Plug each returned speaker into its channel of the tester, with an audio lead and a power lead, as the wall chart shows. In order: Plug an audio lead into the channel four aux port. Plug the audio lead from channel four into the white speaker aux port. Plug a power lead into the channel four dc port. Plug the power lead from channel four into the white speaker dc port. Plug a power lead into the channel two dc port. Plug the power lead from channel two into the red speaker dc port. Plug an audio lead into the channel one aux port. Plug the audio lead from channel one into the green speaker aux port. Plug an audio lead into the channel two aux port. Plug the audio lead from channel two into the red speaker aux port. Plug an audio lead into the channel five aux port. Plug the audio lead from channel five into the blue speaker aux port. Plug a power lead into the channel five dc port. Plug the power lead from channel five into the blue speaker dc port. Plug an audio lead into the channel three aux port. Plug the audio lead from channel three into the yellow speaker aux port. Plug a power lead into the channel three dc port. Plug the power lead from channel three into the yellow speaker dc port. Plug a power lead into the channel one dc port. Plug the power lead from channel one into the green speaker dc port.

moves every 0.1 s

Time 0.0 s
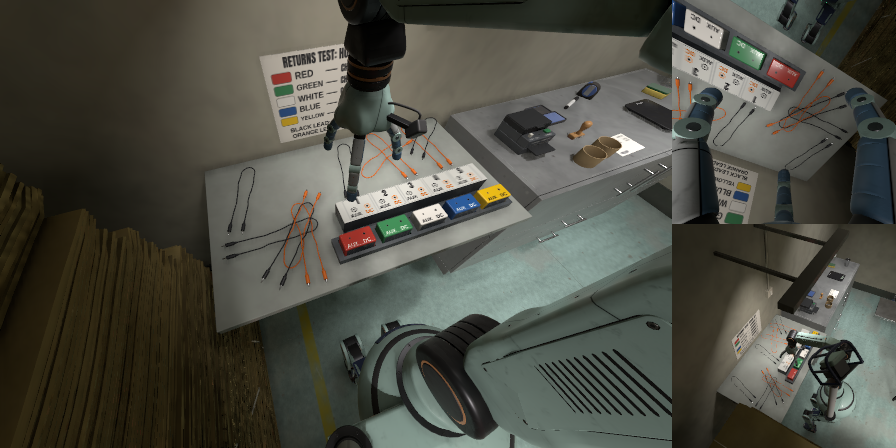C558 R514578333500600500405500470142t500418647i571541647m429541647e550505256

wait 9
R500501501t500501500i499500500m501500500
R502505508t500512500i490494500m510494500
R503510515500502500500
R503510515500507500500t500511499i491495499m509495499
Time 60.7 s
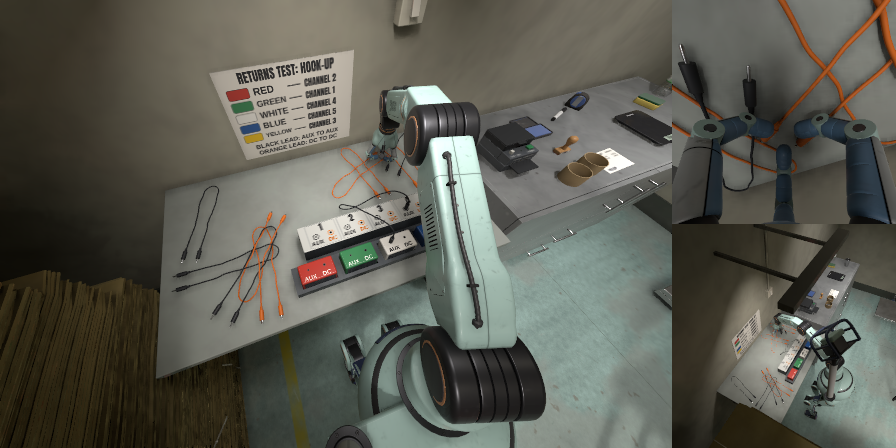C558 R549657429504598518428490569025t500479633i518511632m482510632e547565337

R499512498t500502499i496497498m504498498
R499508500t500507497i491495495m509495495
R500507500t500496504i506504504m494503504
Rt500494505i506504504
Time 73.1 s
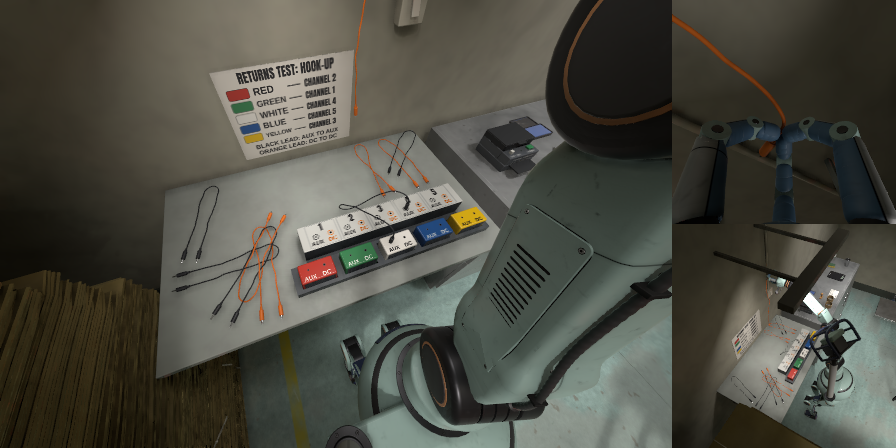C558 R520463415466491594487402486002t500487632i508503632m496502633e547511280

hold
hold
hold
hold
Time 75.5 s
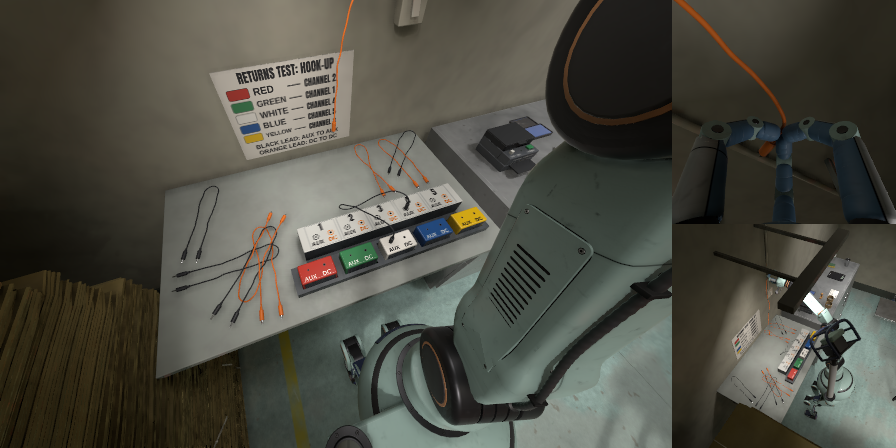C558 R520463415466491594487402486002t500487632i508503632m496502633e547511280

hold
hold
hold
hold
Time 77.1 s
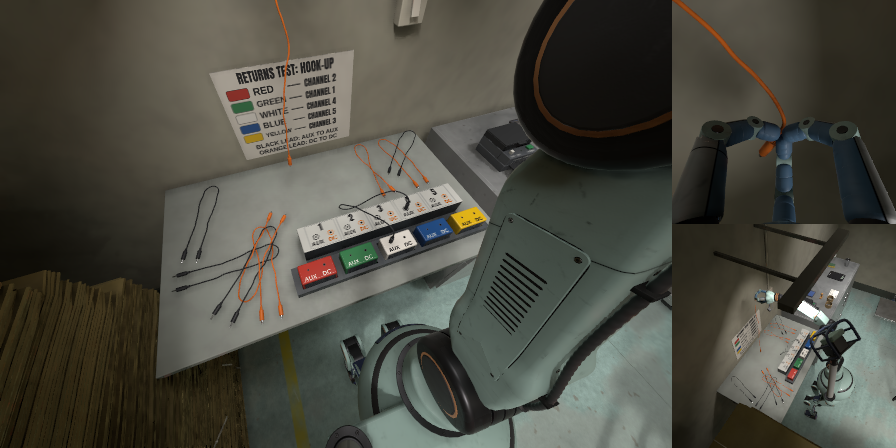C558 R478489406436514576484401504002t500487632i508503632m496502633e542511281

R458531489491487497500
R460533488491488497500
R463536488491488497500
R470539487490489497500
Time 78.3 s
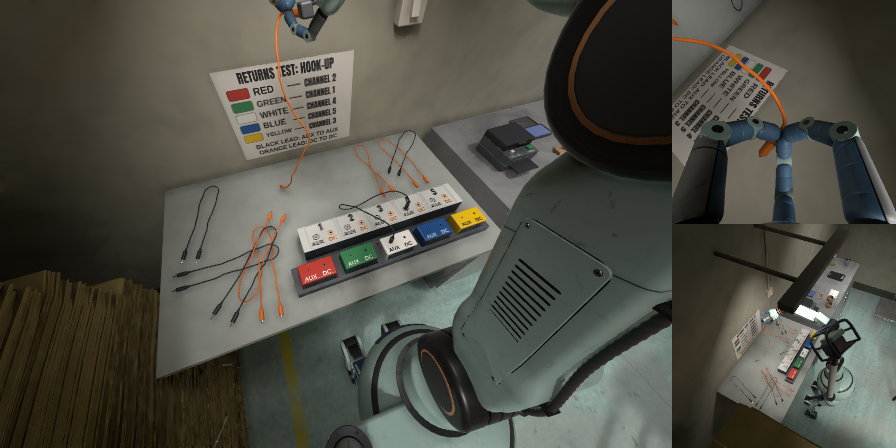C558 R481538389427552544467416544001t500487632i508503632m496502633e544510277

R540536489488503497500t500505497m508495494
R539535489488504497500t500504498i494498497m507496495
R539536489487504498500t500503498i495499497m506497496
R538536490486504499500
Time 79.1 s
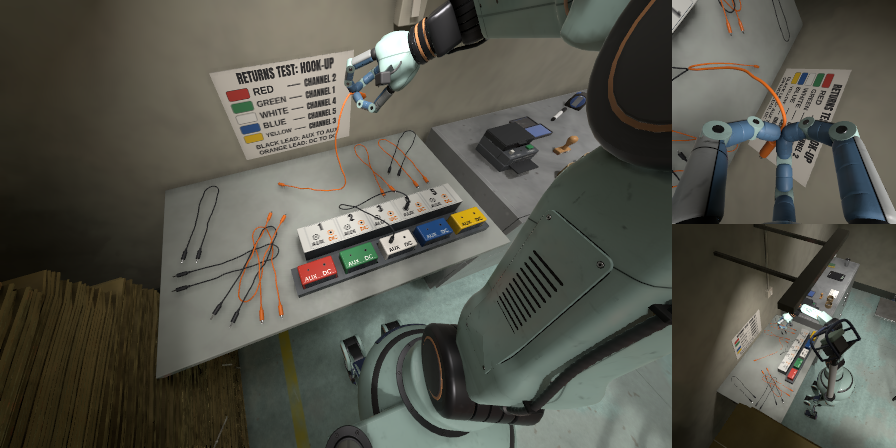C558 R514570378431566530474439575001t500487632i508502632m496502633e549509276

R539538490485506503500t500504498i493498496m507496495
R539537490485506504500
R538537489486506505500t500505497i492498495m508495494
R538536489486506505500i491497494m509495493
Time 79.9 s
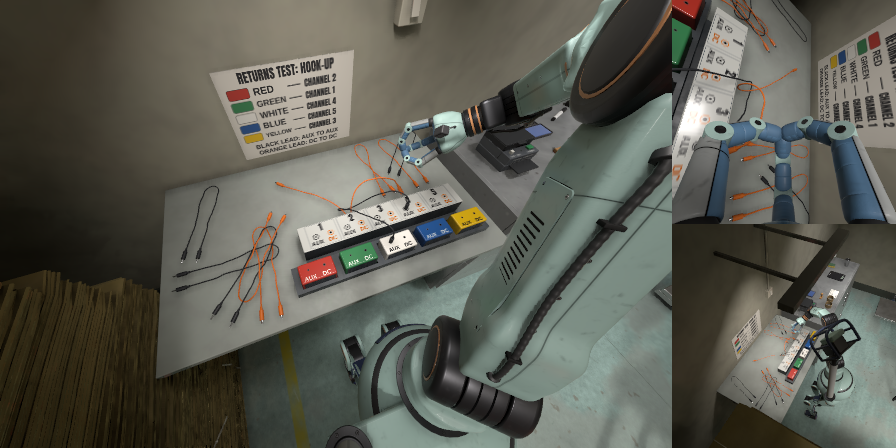C558 R547601368422560517501473596000t500489631i507501632m496501633e561516292

R535540489487508510500t500507496i487496492m513494490
R533540490487507511500t500507496i487496491
R530540491489506511500t500507495i486496490m512494489
R524537493491505509500t500508494i485495489m513494488
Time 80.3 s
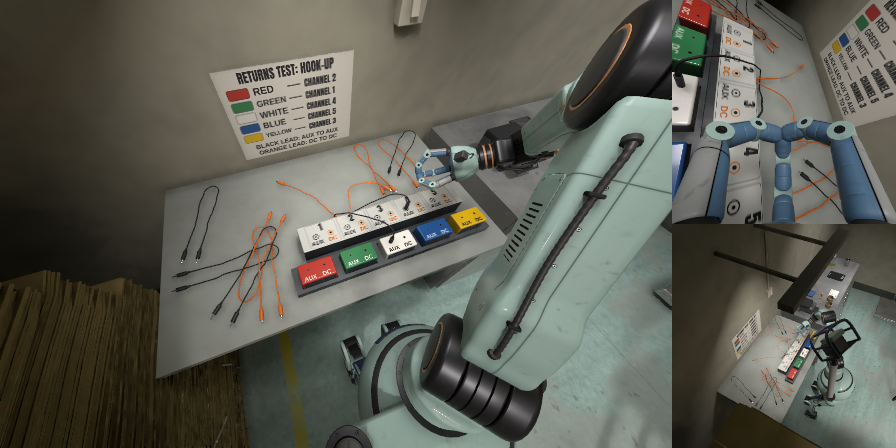C558 R561618364414549516514491599000t500490631i507501632m496501633e575526304

R518534494493503507500t500507496i487496491m512495490
R512529495t500502499i493499496m506498495
R508522497499500501500t500499500i497501499m502500498
R504512499m501500498
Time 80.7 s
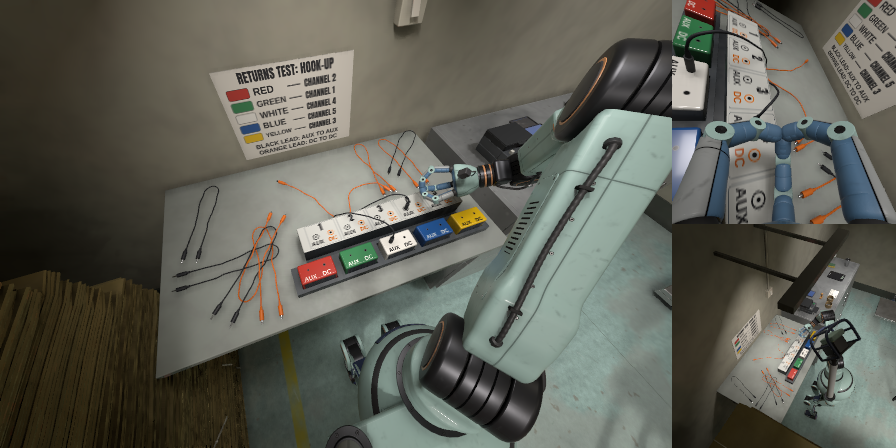C558 R565629362412545515516497599000t500489632i507501632m496501633e583535310

Ri498501498
R500500500
Rt500504498i494498495m507496494
R501499499t500495501i508506501m490506500
R504493499t500491501i512508501m485508500
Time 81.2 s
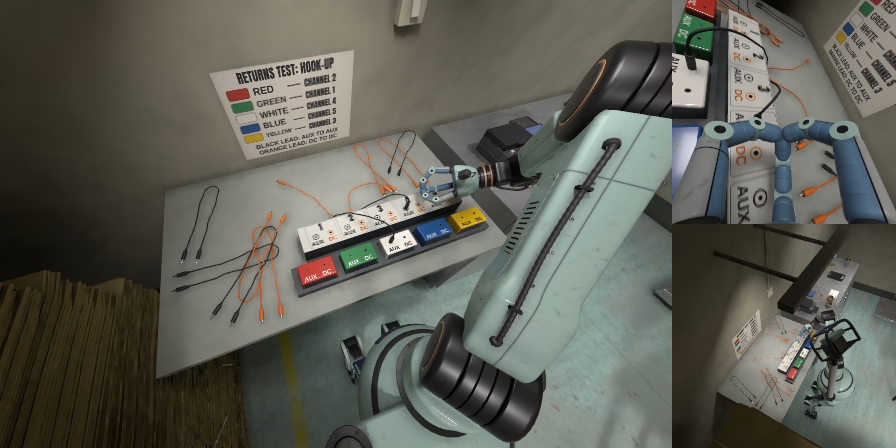C558 R566629362412545515516497599005t500487632i509503631m492503632e584536310

R506485499m486508501
R505476500m492505501
R502470501
R496468502502498498500i500501500m500501500
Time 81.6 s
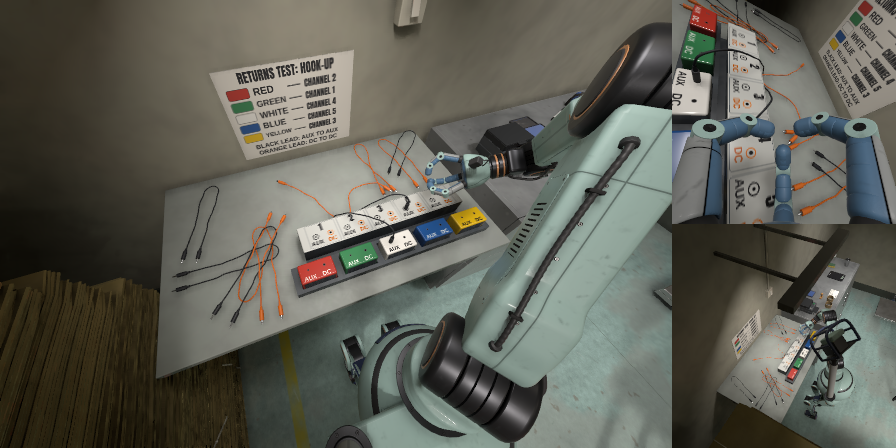C558 R568618362412546515516497599026t500480632i519509633m481510633e582531306

R489471504505495496500
R484477506508491494500
R481485507509488492500m501500500
R479490507509486492500
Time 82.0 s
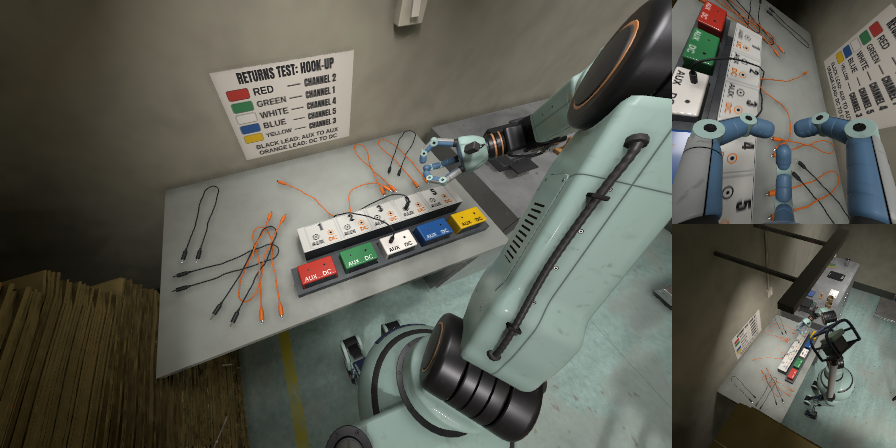C558 R560610364416553509500484599025t500480632i518510633m482510633e574525303

R478492507509486492500i499500500m501500500
R477494507509486492500
R477495507509486493500
R477495507509485494500
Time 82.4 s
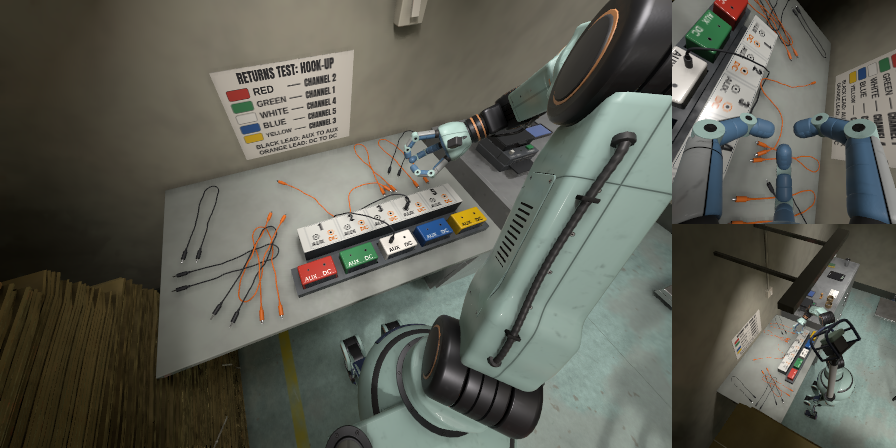C558 R551608367422562499477473593025t500480632i518510632m482510633e568523302

R477496507509485493500
R476496508509486493500
R475496508509485494500
R476496507509485495500
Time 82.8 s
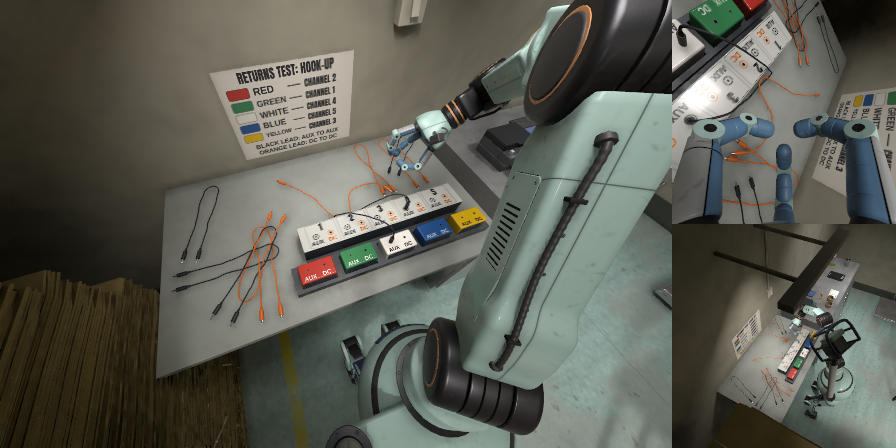C558 R541606370429570491454464581025t500480632i518510632m482510633e561523303

R475497507509485495500
R475497507510485495500
R475497508510485495500
R475498508509485495500
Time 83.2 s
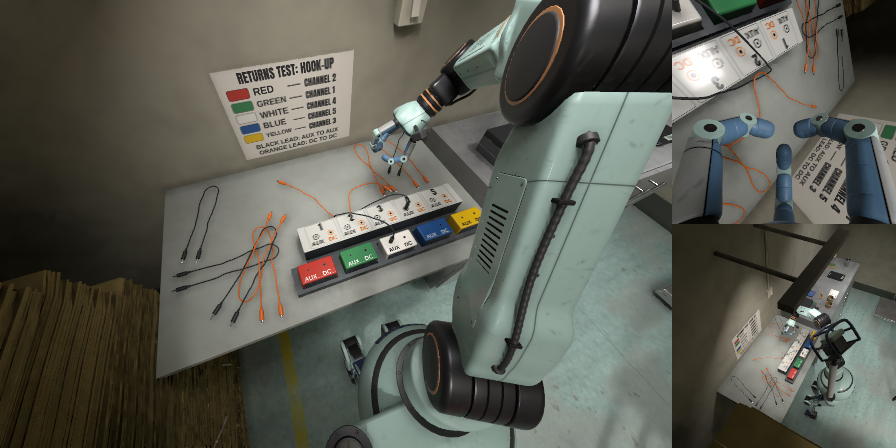C558 R530605373438577486434458563025t500480632i518510632m482510633e556523304

R474498507509485495500
R474498507510485496500
R474499507510485496500
R474499507509485496500
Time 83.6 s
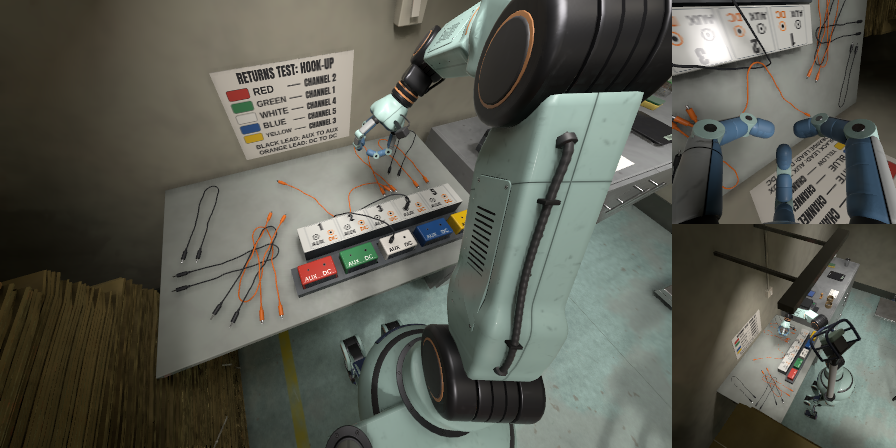C558 R521605376446583484421456542025t500480632i518510632m482510633e550524305

R473499508509485496500
R473499508510485496500
R473500507510485497500
R472500507510485497500
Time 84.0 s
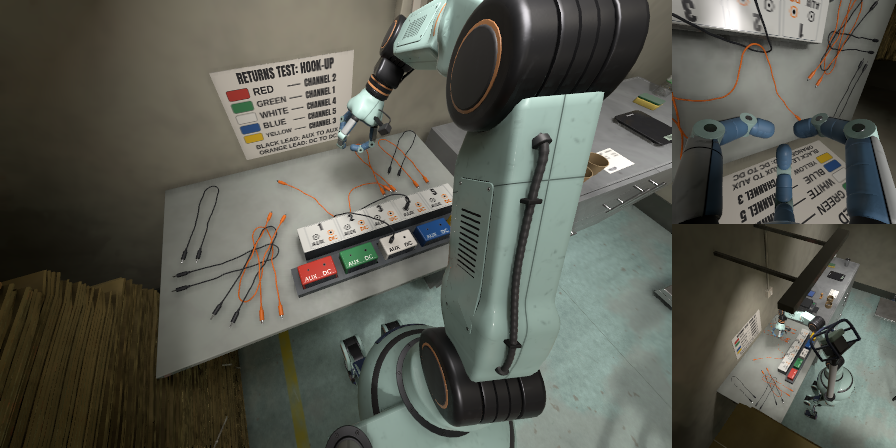C558 R508605380456588485411457514025t500480632i518510632m482510633e544525307

R472501507510485497500
R471501507510485496500
R471501508510484496500
R471502508509484497500
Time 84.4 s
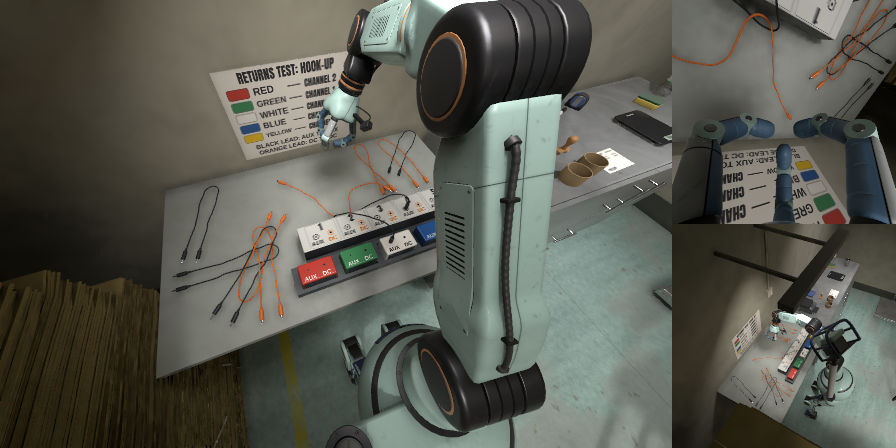C558 R497605383463592488408462489025t500480632i518510632m482510633e538527308

R471504507509485497500
R471504507510485497500
R471505507510485497500
R470506508510485497500
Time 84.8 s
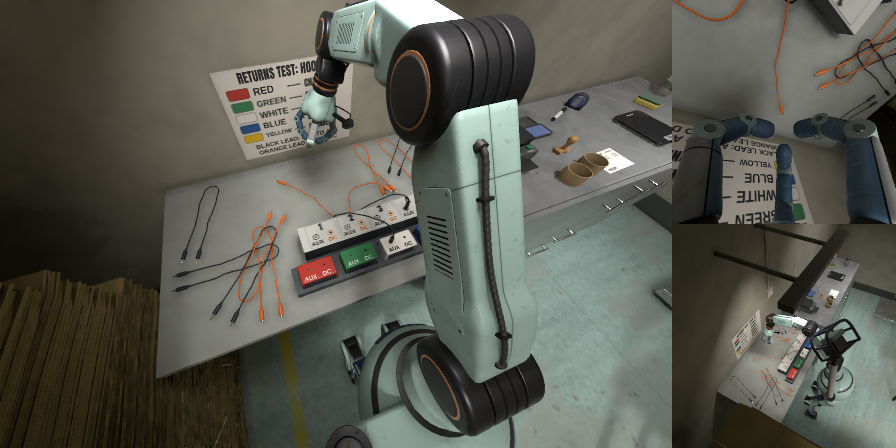C558 R485607386470595493412470463025t500480632i518510632m482510633e531531310

R470507508509485497500
R470508508509484497500
R470509508510484497500
R469510507510484496500
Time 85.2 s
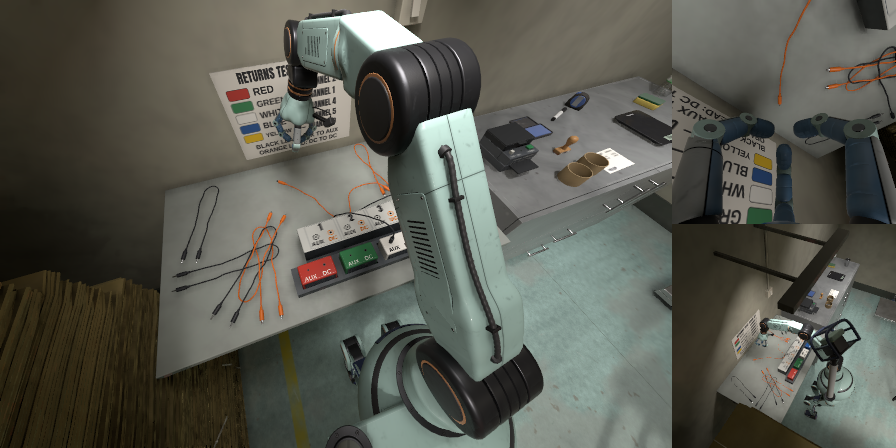C558 R471611391476597501424482437025t500480632i518510632m482510633e523536313

R470512507510485496500
R471516507509485496500
R473519507508485496500
R478526506507484494500
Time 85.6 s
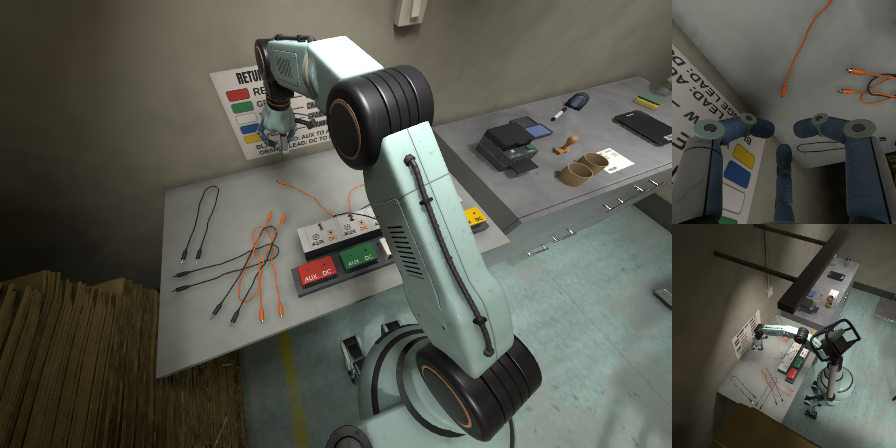C558 R460617394482598507438494422025t500480632i518510632m482510633e515543315

R482533504507484493500
R487536503506485493500
R491533502505487493500
R495521501503492495500
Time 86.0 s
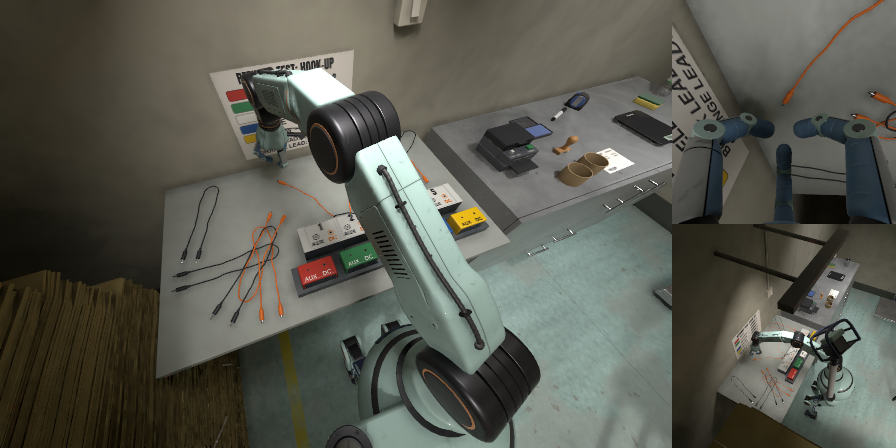C558 R454633395491599513459508409025t500480632i518510632m482510633e508552318

R498507500501497498500
hold
hold
R498511500501496498500
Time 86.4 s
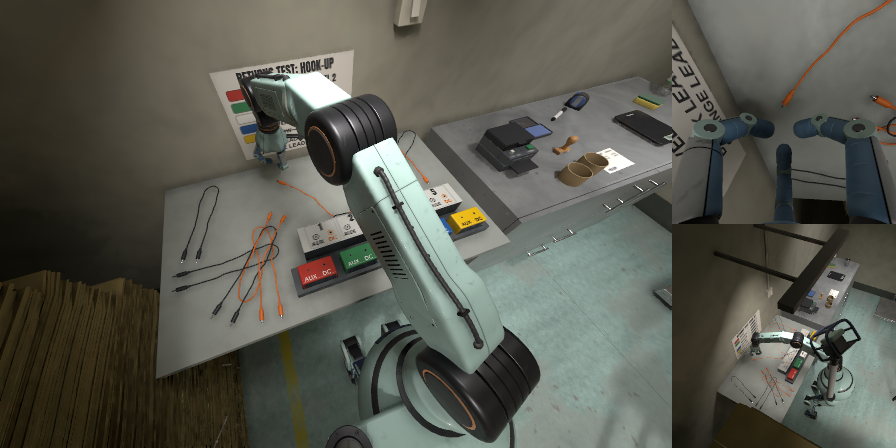C558 R454633396492599513460509409025t500480632i518510632m482510633e507553318

R496522501502492496500
R496525501502493496500
R498520500
R499512499
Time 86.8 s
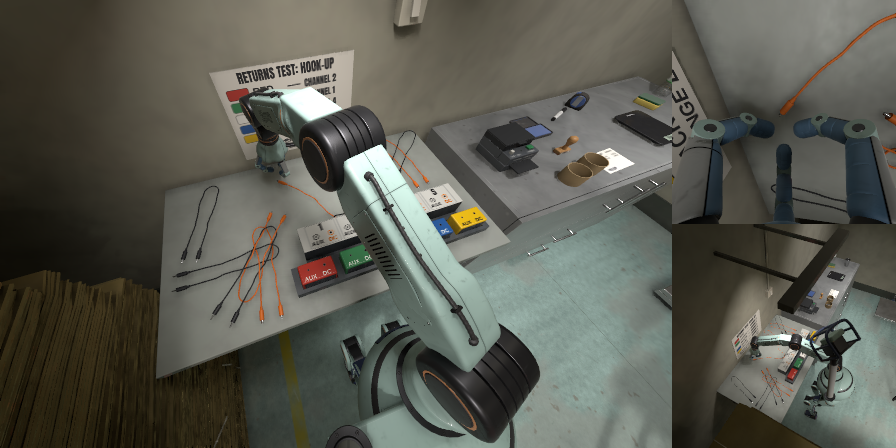C558 R453643396495599514468512406025t500480632i518510632m482510633e504558319

hold
hold
R500500500
R501501500500500501500
R503507499499500503500
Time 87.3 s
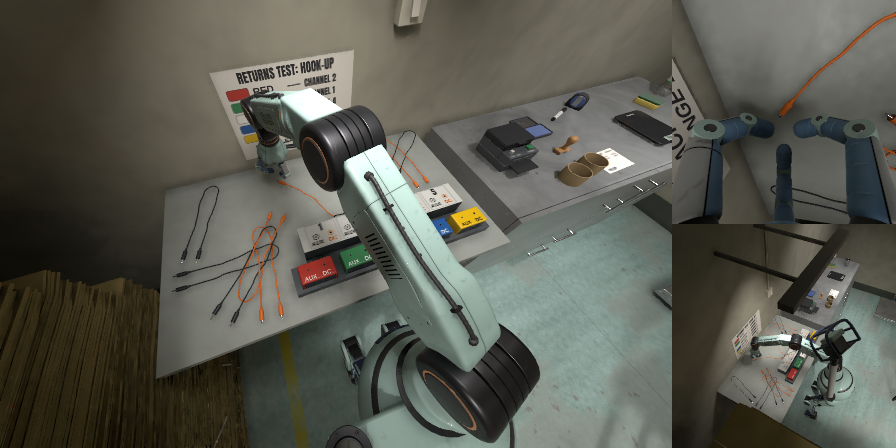C558 R453644396494599514468512406025t500480632i518510632m482510633e504558319

R506513499498500506500
R508518498497500508500
R509520498497500509500
R508520498497499509500
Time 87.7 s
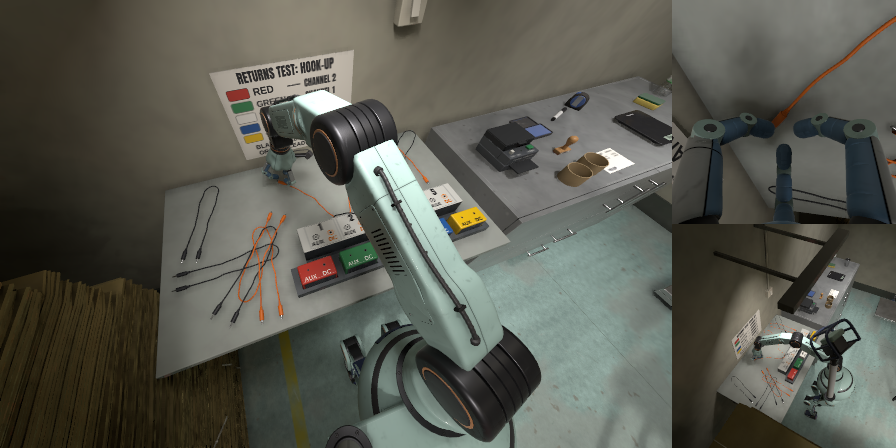C558 R455651395484598511467505406024t500480632i518510632m482510633e508556321

R507519498497499509500
R505519498
R504517499
R501513499500500501500
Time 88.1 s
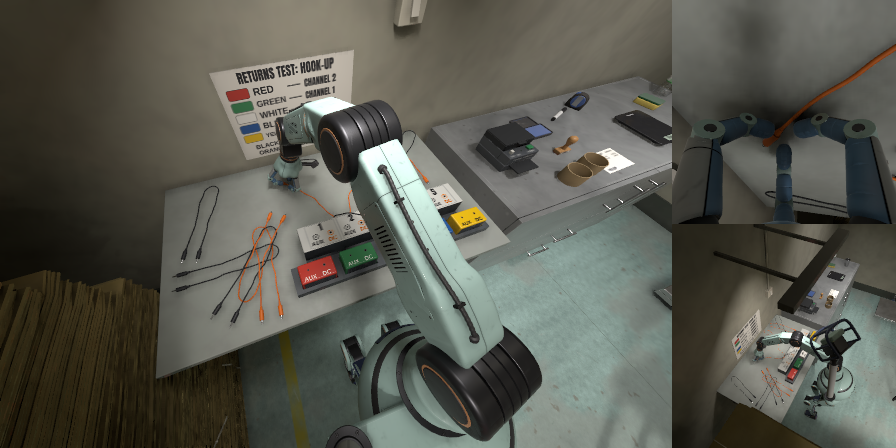C558 R457659394476597508468500405024t500480632i518510632m482510633e511558323

R500509500
R500505500
hold
hold
R499504500i502501502
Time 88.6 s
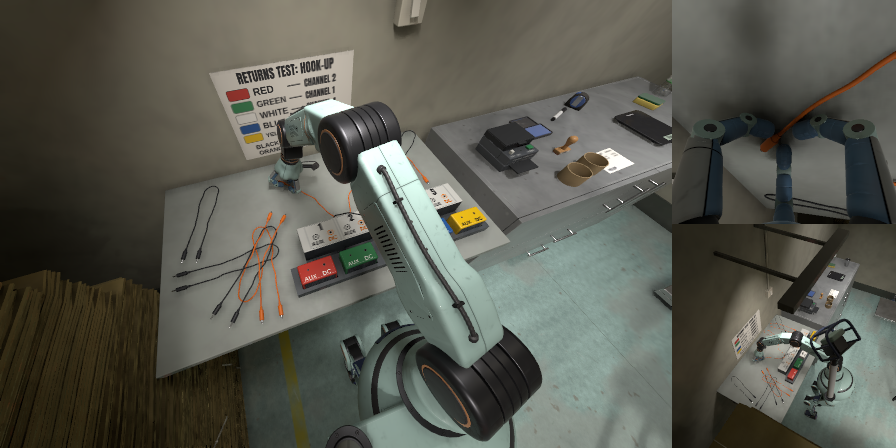C558 R457661394475597508468500405024t500480632i516510631m482510633e511559324

R499506500
Ri502501503
R499506501i503501504
hold
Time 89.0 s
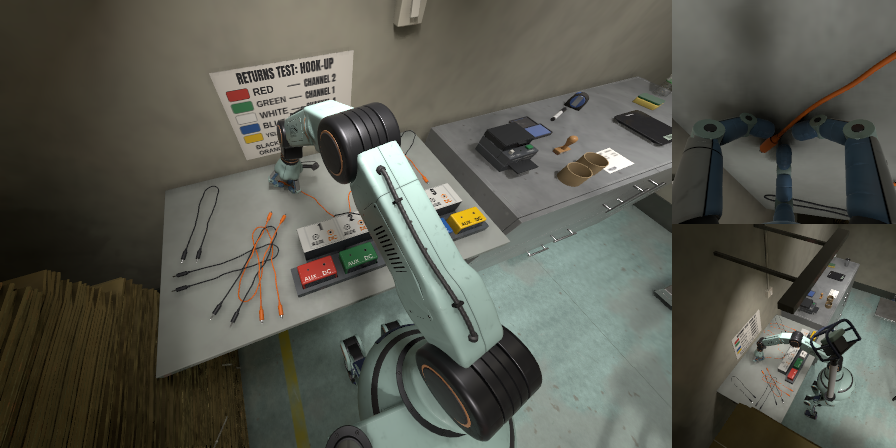C557 R457661394476597508468500405023t500480632i515510631m482510633e510559324

hold
R499506501t500505500i499499503m504498500
R499507501i498498502
R499508501t500505500m504497500
R499508501t500504500i499498502m504497500
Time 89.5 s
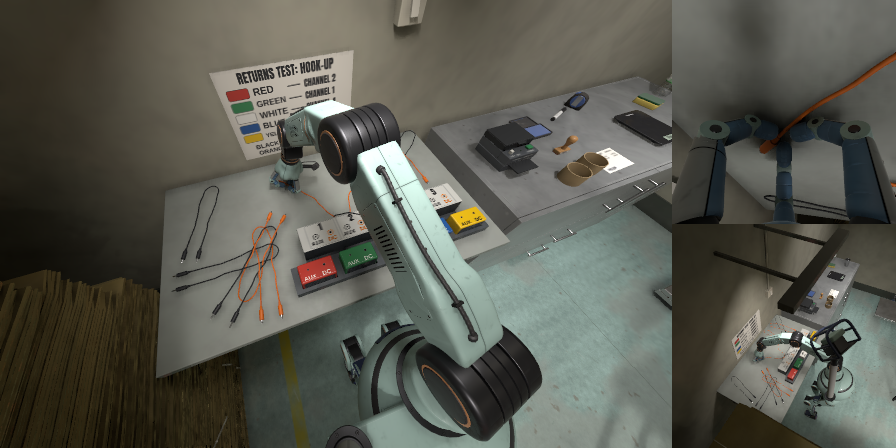C557 R457661394476597508468500405015t500485632i512508630m486508633e510559324

Rt500504500i499498502m504497500
R498509501t500504500i499498502m505498500
Rt500504500i499498502m505498500
R498509502t500504500m505498500
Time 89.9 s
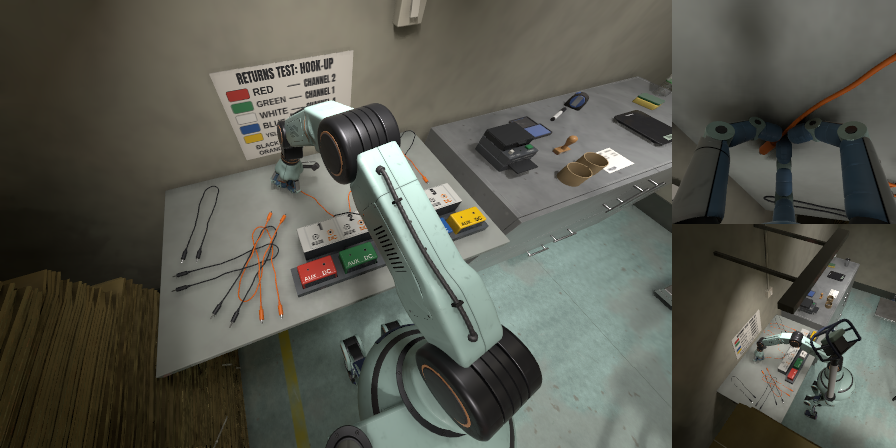C557 R457661394476597508468499405007t500489633i510508630m491506633e510560324

Rt500505500i499498502m500499500
Rt500505500i503500502
Rt500503498i499497500m505496496
Rt500503497i499496499m507495496
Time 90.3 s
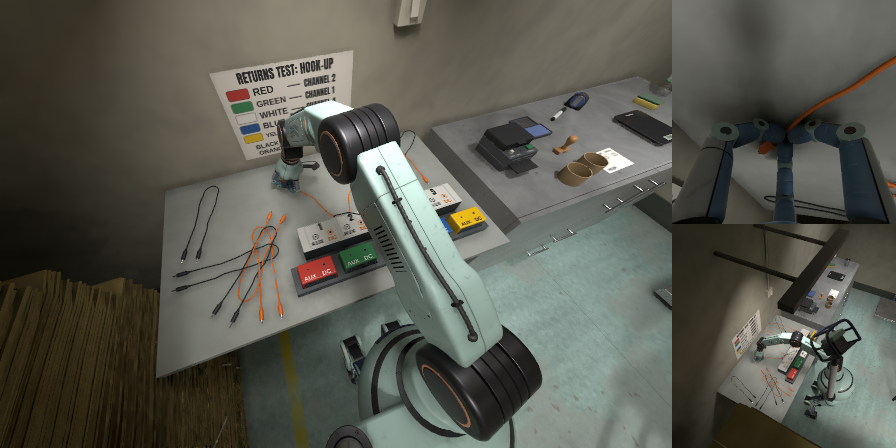C557 R457661395476597508468500405005t500492633i509508630m491507633e510560324

hold
hold
R498505501
R498502501
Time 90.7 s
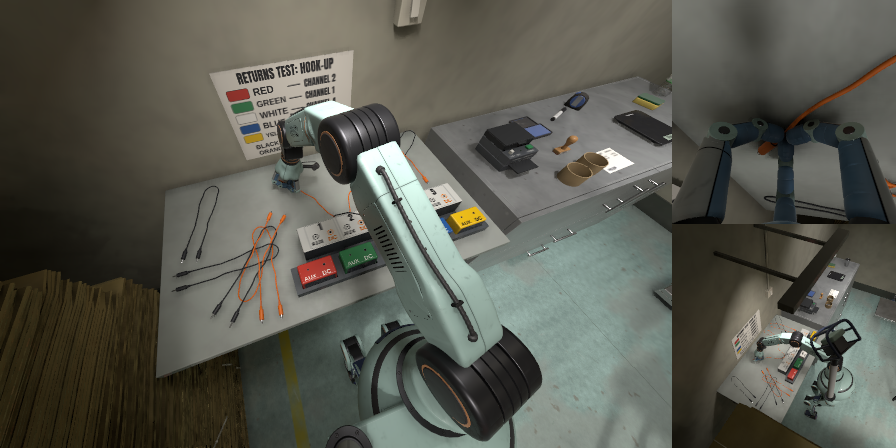C557 R457661394476597508468499405002t500491632i509507630m495506632e510560324

R498496501t500504497i498497499m504495496
R499491501t500505497m505495496
R500485500t500506496i497497498
R500481500i496497498m506494495
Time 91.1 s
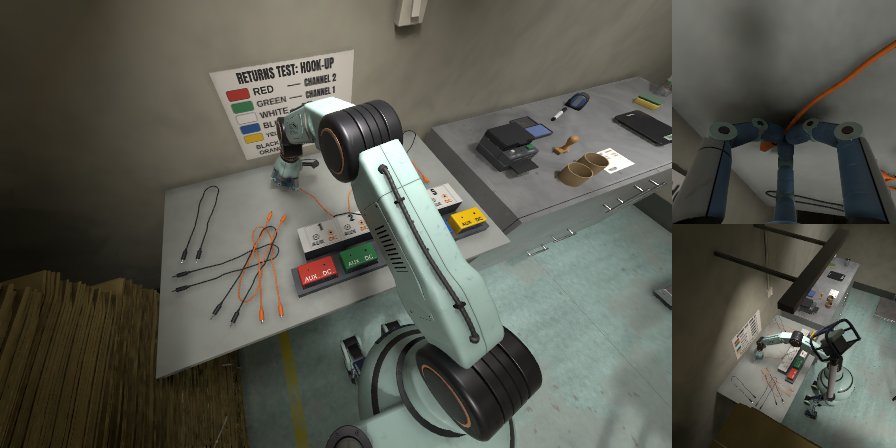C558 R457658394475597508468500405002t500491633i508506630m495505632e511557323

R500481500t500507495i495496497m507494494
R500484500m508493493
R500490500t500508495i494495496
Rm509493492
